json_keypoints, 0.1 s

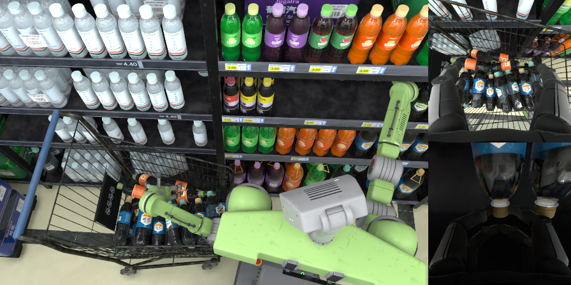R 929 -209 1276, 99 16 0, -16 99 1, 22, tips 18 -17 146, 18 21 146, -18 5 141, -18 -5 140. L 208 585 953, 53 16 -83, 20 -98 -6, 126, tips 18 74 147, 18 -74 147, -18 -74 147, -18 74 147. Base. Camera -257 151 2432, 44 17 -88, 27 -96 -5
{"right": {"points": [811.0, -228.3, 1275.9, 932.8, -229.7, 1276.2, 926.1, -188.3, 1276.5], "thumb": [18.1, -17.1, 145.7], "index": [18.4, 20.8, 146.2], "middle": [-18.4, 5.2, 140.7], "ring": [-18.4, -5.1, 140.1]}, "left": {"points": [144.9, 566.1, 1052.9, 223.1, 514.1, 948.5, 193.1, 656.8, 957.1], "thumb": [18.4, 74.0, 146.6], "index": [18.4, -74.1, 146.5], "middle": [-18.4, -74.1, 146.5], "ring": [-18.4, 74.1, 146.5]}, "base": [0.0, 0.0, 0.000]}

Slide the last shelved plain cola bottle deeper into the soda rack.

{"right": {"points": [811.2, -228.2, 1275.9, 933.0, -230.0, 1276.3, 926.1, -187.7, 1276.6], "thumb": [18.1, -17.9, 145.5], "index": [18.4, 21.8, 146.2], "middle": [-18.4, 7.2, 140.7], "ring": [-18.4, -7.1, 140.1]}, "left": {"points": [144.9, 566.0, 1053.0, 223.1, 513.9, 948.6, 193.1, 656.7, 957.1]}, "base": [0.0, 0.1, 0.000]}
